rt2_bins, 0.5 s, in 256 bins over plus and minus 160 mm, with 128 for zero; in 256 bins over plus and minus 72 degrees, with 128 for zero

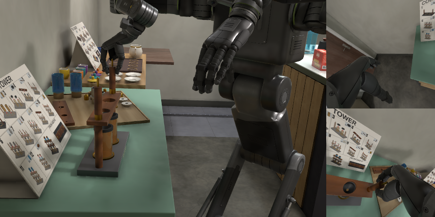R 375 -323 257, 0 0 -100, 39 -92 0, 15, tips 14 31 124, 24 62 125, 6 60 125, -10 43 56, -22 42 51. L 511 199 344, 0 0 -100, -100 0 0, 96, tips 15 12 123, 21 -106 124, 4 -106 125, -13 -107 122, -28 -104 102. Base. Camera 1140 632 528, -70 -65 -31, -69 72 4

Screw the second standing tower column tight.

0 128 128 128 128 128 198 188 128 123 127 128 132 128 128 133 128 128 128 128 128 128 128 128 128 128 128 128 128 0 128 128 128 128 128 128 128 128 128 128 128 128 128 128 128 128 128 128
